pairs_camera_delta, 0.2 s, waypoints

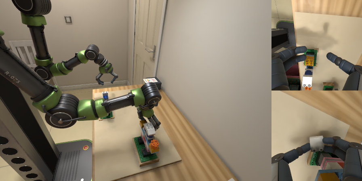R 79 200 665, 27 88 39, 62 15 -77, 25, tips 0 -20 127, 12 22 130, -12 22 130. L -200 -47 872, -5 84 55, 97 -10 24, 47, tips 0 32 129, 12 -31 131, -12 -32 131. Base. Camera 601, 5 -84 -55

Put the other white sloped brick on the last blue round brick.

R: position x=-26 y=-16 z=+22 rotation rx=-3.3 ry=-24.2 rz=-21.9 grip=-15 thumb thumb_x=+0 thumb_y=+19 thumb_z=-11 index index_x=+0 index_y=-17 index_z=-8 middle middle_x=+0 middle_y=-18 middle_z=-9 | L: position x=+0 y=+0 z=+0 grip=+1 thumb thumb_x=+0 thumb_y=+0 thumb_z=+0 index index_x=+0 index_y=+0 index_z=+0 middle middle_x=+0 middle_y=+0 middle_z=+0 | base forward=+0 left=+0 turn_left=+0.0
